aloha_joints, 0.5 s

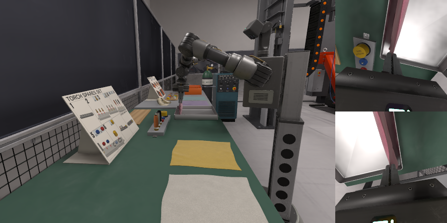R joints 116 5 -125 76 -61 30 -127, 616 -107 121, 5 2 -100, 94 33 5, 2. L joints 117 6 -118 91 -65 23 104, 551 79 123, 6 2 -100, -94 -33 -6, 2. Torso joints 677. Base. Camera 63 1263 349, 44 -87 -23, -90 -44 -3
[2.050, 0.108, -2.055, 1.595, -1.143, 0.409, 1.810, 0.02, 2.027, 0.091, -2.189, 1.331, -1.073, 0.531, -2.225, 0.02, 0.677, 0.000, 0.000, 0.000]

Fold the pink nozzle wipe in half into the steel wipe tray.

[2.041, 0.097, -2.025, 1.743, -1.149, 0.272, 1.954, 0.00, 2.027, 0.206, -2.130, 1.577, -1.026, 0.329, -2.096, 0.00, 0.677, 0.000, 0.000, 0.000]
